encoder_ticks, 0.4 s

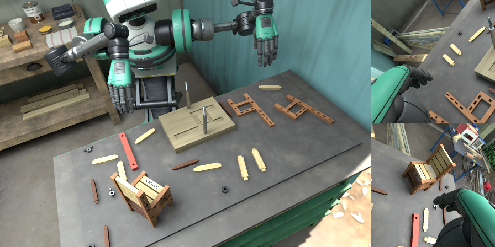R joints 116 16 -69 88 -115 102 -115, 552 24 266, 0 0 -100, 100 0 0, 96, tips 15 -12 123, 21 106 124, 4 106 125, -13 107 122, -28 104 102. L joints -47 78 107 107 94 -99 6, 373 494 281, 0 0 -100, -100 0 0, 96, tips 15 12 123, 21 -106 124, 4 -106 125, -13 -107 122, -28 -104 102. Torso joints 166. Base. Camera 1214 254 843, -67 -6 -74, 1 100 -9
3363,2226,1268,3048,743,3212,741,96,15,-12,123,21,106,124,4,106,125,-13,107,122,-28,104,102,1515,2937,3264,3267,3122,918,2114,96,15,12,123,21,-106,124,4,-106,125,-13,-107,122,-28,-104,102,166,0,0,2048

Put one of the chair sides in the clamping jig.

3362,2226,1267,3047,743,3211,740,96,15,-12,123,21,106,124,4,106,125,-13,107,122,-28,104,102,1515,2937,3264,3266,3122,919,2114,85,15,12,123,17,-106,124,4,-62,110,-13,-65,116,-26,-80,109,166,0,0,2048
